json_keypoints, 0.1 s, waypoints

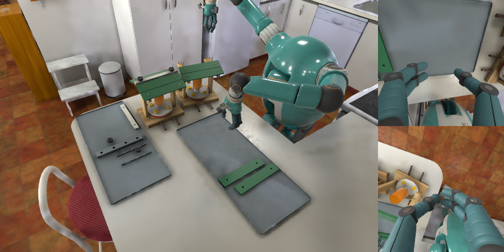R 344 -397 316, 0 0 -100, -85 -53 0, 3, tips 0 -11 145, 12 10 147, -12 10 146. L 503 174 148, -2 -19 -98, 14 -97 18, 51, tips 0 35 146, 12 -34 147, -12 -33 146. Base. Camera 953 853 874, -26 -68 -69, -93 36 0
{"right": {"points": [343.6, -396.4, 436.4, 353.7, -390.7, 316.4, 333.7, -403.0, 316.5], "thumb": [0.0, -10.7, 145.4], "index": [11.5, 9.8, 146.7], "middle": [-11.5, 9.8, 146.4]}, "left": {"points": [505.5, 196.5, 265.5, 507.8, 139.6, 154.0, 497.8, 208.6, 141.2], "thumb": [0.0, 34.5, 145.5], "index": [11.5, -33.6, 146.7], "middle": [-11.5, -33.2, 146.2]}, "base": [0.0, 0.0, 0.000]}

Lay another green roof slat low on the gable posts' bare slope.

{"right": {"points": [343.0, -396.9, 435.9, 354.0, -391.0, 316.0, 333.9, -403.7, 315.9], "thumb": [0.0, -11.0, 145.0], "index": [11.5, 10.0, 146.7], "middle": [-11.5, 9.9, 146.3]}, "left": {"points": [502.5, 277.7, 235.1, 507.3, 229.6, 119.7, 494.6, 299.4, 112.1], "index": [11.5, -34.4, 146.7], "middle": [-11.5, -32.9, 146.1]}}
